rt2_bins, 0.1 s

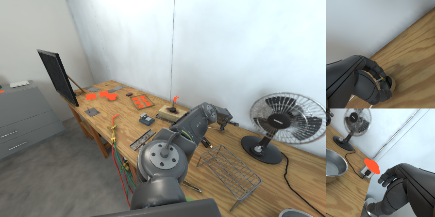R 522 -180 1021, 26 22 -94, 72 60 35, 46, tips 13 10 105, 18 68 105, 3 69 105, -11 69 102, -23 71 92. L 577 640 806, 2 -3 -100, -63 -78 0, 26, tips 13 -18 104, 20 -58 105, 6 -55 105, -9 -36 47, -18 -35 43. Base. Head 83 33. Camera 65 89 1382, 10 83 -54, 99 -12 0

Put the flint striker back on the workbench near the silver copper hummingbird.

0 128 128 128 128 128 128 109 128 128 128 128 128 128 128 128 128 128 128 128 128 128 128 129 127 127 128 128 128 221 128 128 128 128 128 128 128 128 128 128 128 128 128 128 128 128 128 128 128 128
